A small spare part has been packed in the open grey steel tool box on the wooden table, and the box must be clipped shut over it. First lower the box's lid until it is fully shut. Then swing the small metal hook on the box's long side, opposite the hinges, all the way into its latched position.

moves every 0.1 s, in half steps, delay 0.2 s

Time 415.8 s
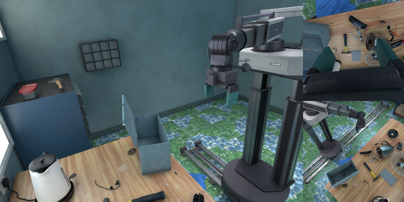C523 R555569409500600500544500410094e572521427

hold
B500505500
B500518500
B500534500
B501544500
B501544501
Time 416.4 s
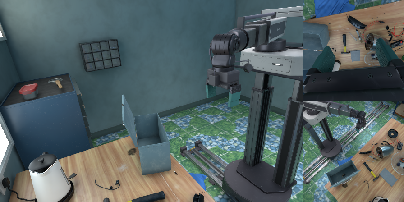C523 R556569407500600500544500410094e573521425

B500535501
B500519500
hold
hold
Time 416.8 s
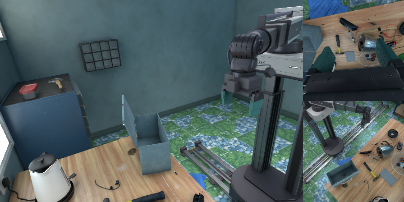C523 R564569389500600500544500410094e581521408

hold
hold
hold
hold
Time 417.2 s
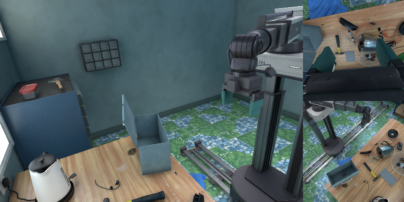C523 R565569389500600500544500410094e582521407

hold
hold
hold
R490500504502496502500
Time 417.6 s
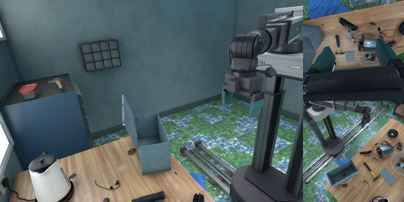C523 R565569389500600500544500410094e582521407

R467500511509490509500
R439498522517480516500
R410494535526470520500
R386486547538462524500
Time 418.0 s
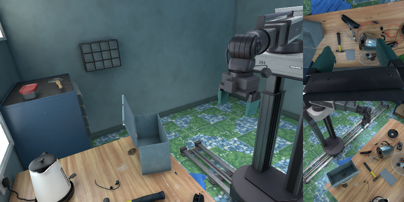C523 R560569391496600505549506413094e580521407

R362474559551456526500
R343460572563450524500
R337442581576448518500
R332422588587450512500
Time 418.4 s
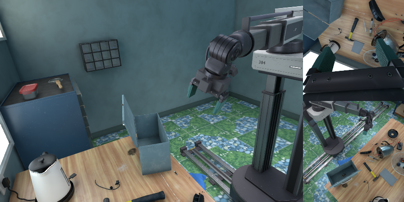C523 R534565401474592530568539438094e567521404

R336406587596456505500
R344392586603464496500
R359382579603476488500
R375378569603486484500
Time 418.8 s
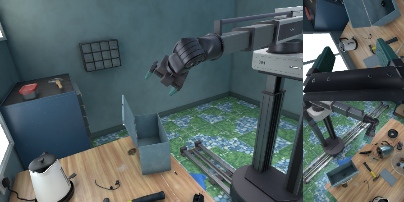C523 R498549420452558566577563501094e544521403

R391378556598494480500
R410388543590504478500
R426400532578510479500
R443418521562512484500
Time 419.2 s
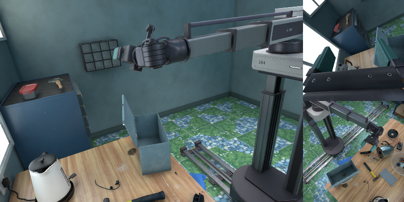C523 R472525434450508586583533545094e521521404

R458436515548512486500
R475458508533508491500
R488476504518504497500
hold
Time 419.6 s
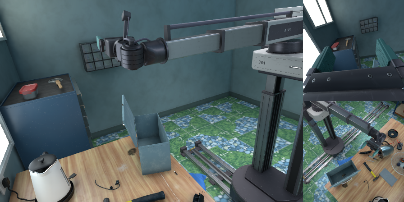C523 R461510438457478587589503545094e505521407

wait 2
R500500498
R500506498
R500512500
R500520500e500520500
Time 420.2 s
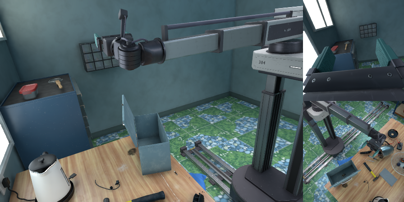C523 R460508438457474587590500544094e503521408

R500524500e500524500
R500532500e500532500
R500538500e500538500
R500544500e500542500
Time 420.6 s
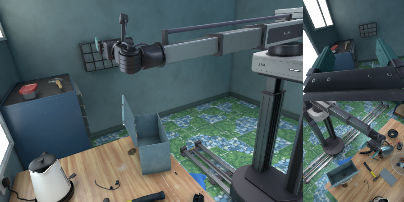C523 R460511438457473586590500544094e503524408

R500550500e500544500
R500556500e500544498
R500554500e500544498
R500556500e500544500
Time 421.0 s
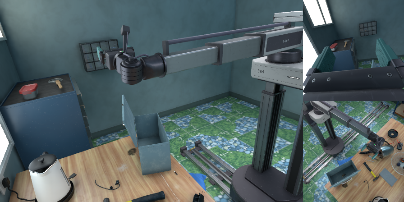C523 R460521438457474587590500544094e503533408

R500550500e500544500
R500550500e500544500
R500550500e500544500
R500552500e500544500
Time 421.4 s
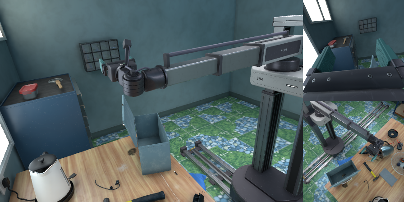C523 R460531438457475587590500544094e503544408

R500552500e500544500
R500552500504500501500e500544500
R500552500e500544500
R500552500e500544500
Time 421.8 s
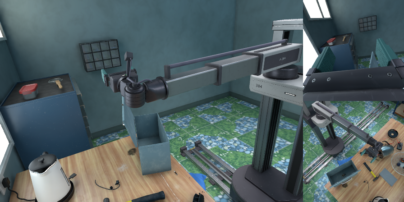C523 R460541438457475587590500544094e503553408

R500548500e500544500
R500548500e500544500
R500550500e500544500
R500552500e500544500
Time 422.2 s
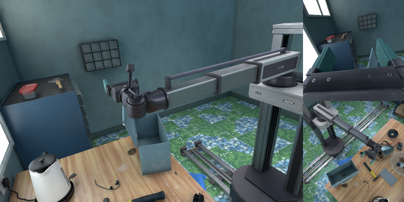C523 R460551438457475587590500544094e503563408

R500552500e500544500
R500550500e500544500
R500550500e500544500
R500550500e500544500
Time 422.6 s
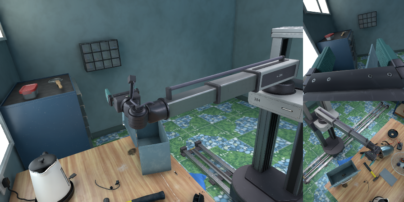C523 R460560438457475587590500544094e503573408

R500550500e500544500
R500550500e500544500
R500552500e500544500
R500550500e500544500
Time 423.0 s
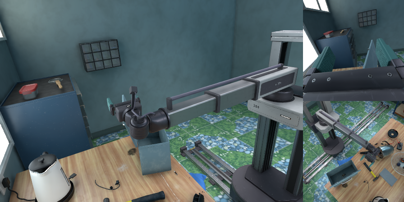C523 R460571438457475587590500544094e503584408

R500550500e500544500
R500552500e500544500
R500552500e500544500
R500550500e500544500
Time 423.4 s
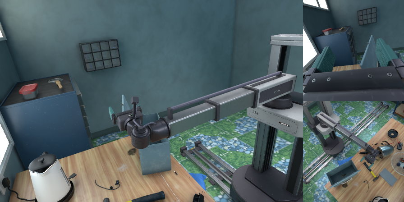C523 R460581438457475587590500544094e503593408

R500550500e498544500
R498548500e498544500
R500552500e500544500
R500552500e500544500
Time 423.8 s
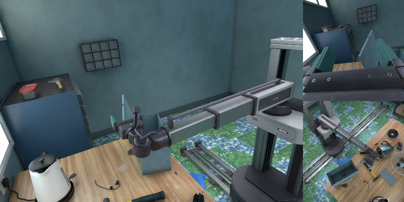C523 R460590438457475587590500544094e503603408

R500546500e500544500
R500540500e498544502
R500534500e500538502
R500524500e500526500
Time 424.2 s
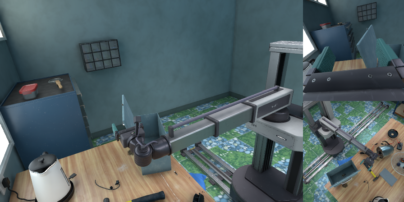C523 R460601438457475587590500544094e503614408

R500516500e500516500
R500508500e500508500
hold
hold
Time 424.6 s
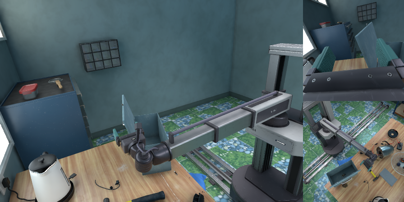C523 R460607438457473586590500544094e503620408

R493504530498500498480
R485506559498500498467
R485506571496500499500
R498506563496498503460
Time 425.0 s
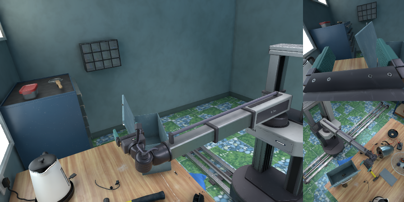C523 R459608440457474587590500544094e502620410

R530500546496492511466
R557494529493486519500
R559494515492482524500
R546494509490480526500
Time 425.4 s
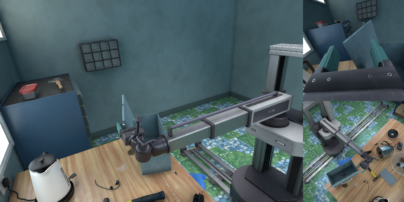C523 R460608454456475586588504547066e504620422

R535494505488478528500
R531494503488476526500
R529496503486476525500
R529498503485476523500
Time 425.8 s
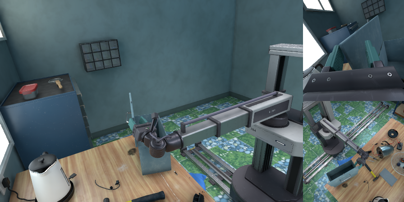C523 R471607456448473581578524558050e519620427

R529500503485474521500
R531500505483474521500
R530502507483474519500
R528502508482474517500
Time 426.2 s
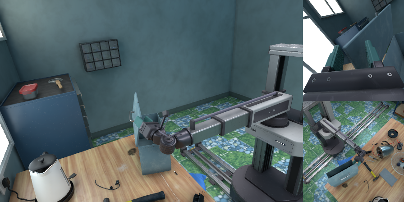C523 R477606457438471573560544567050e530620432

R526502508480472517500
R526504508480472515500
R524506510480472513500
R522506513480472511500
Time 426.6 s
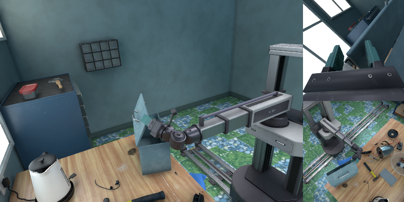C523 R483607458428472564538561570050e541620438

R522506513479472509500
R523508515477472510500
R521510517475472508500
R518510521475474506500
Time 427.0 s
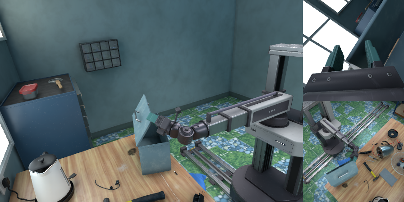C523 R488608461418474551518574565050e551620446

R517512528476474504500
R516514534476472502500
R512514539474474500500
R511516543474474500500
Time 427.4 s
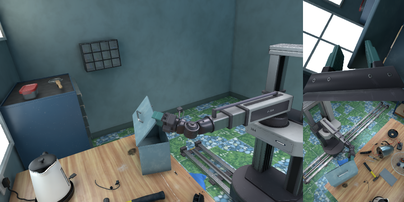C523 R492610464411478540503584554050e560620456

R510516549473474498500
R509518553475474494500
R505522558476474492500
R504524562476474490500
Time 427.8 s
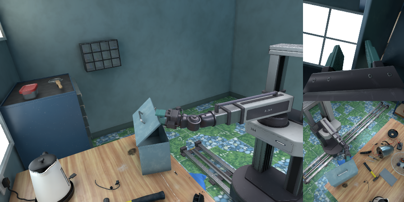C523 R495613474404486523494594533050e566620470

R501526569478474487500
R501528571479476485500
R501532567483478480500
R503538556486478478500
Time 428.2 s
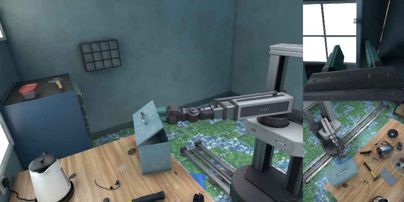C523 R496618487400496504497599514050e570620487

R511544541492482473500
R519546527496488472500
R523540515500496476500
R526532508503500479500
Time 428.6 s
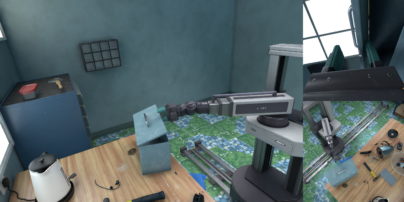C523 R498626499402512487512599503051e571620503

R521526503503502483500
R511522502504502487500
R504516499502500489500
R502512500501500492500
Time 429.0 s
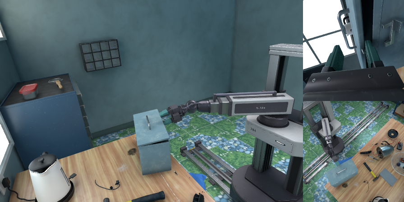C523 R502634501405527486527596504051e574620505

R500508500501500494500
R500508500501500496500
R498508500501500496500
R498508498501500494500
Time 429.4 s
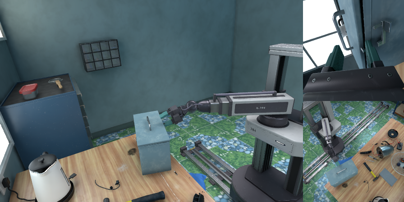C523 R503637501407533486533594505051e573620505

R498508498
R500506500501500496500
R511506502501500496500
R519502503500500498497
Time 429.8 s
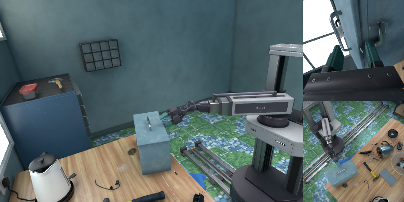C523 R503638501408537487536593506050e572620505

R521484503497500509500
R516464501496498523493
R512446502495500531500
R512440502495500535496
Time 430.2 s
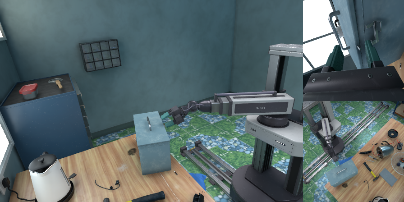C523 R506638502408536486535593505050e576620505

R514434502496500539500
R517436503496500537500
R513458504496502525500
hold
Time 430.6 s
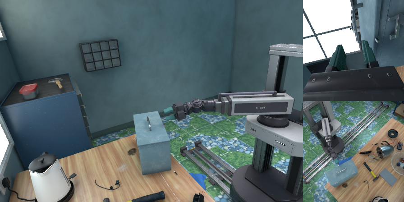C523 R509626502402511485511599502040e581620506

R500494500
hold
hold
R500500500
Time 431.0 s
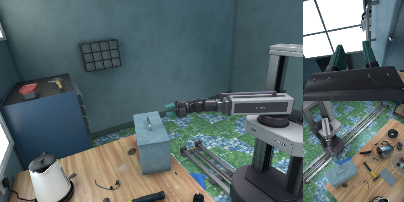C523 R511620502401500486500600500040e584620506

R500506500e500506500
R500520500e500518500
R500534500e500534500
R500546500e500542500
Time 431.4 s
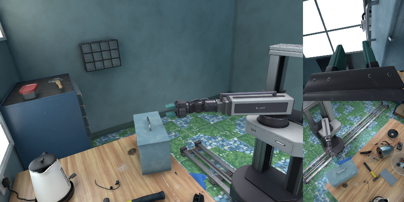C523 R511621502401500486500600500040e583621506

R500556500e500544500
R500556500e500544500
R500552500e500544500
R500552500e500544500
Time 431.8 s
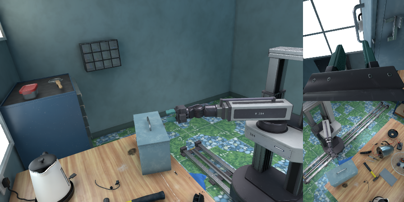C523 R511630502401501486501600500040e583629506

R500550500e500544500
R500550500e500544500
R500550500e500544500
R500548500e500544500
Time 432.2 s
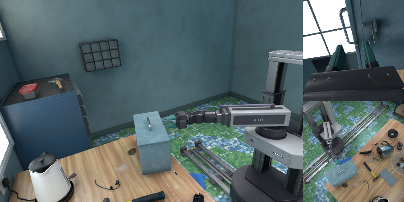C523 R511641502401502486502600500040e583639506

R500542500e500544500
R500528500e500534500
hold
hold
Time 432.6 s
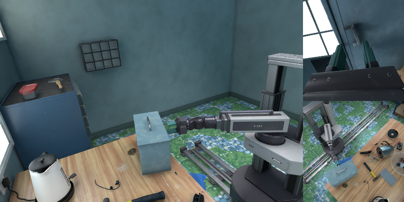C523 R511651502401500486500600500040e584649506

hold
hold
R489500498508500501492
R481500495518500501500
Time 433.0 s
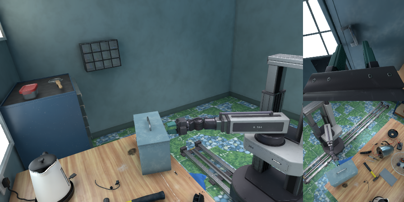C523 R511651502401500486500600500040e584651506

R477500494523500502500
R479500495521498503500
R481500497512498502500
R486500498504500499495
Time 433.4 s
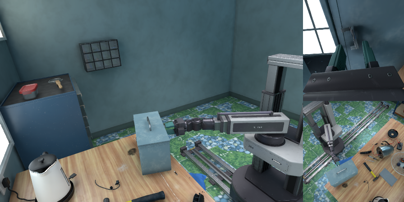C523 R507651501401500486499599511040e580651505

hold
hold
hold
R500500500500500500473
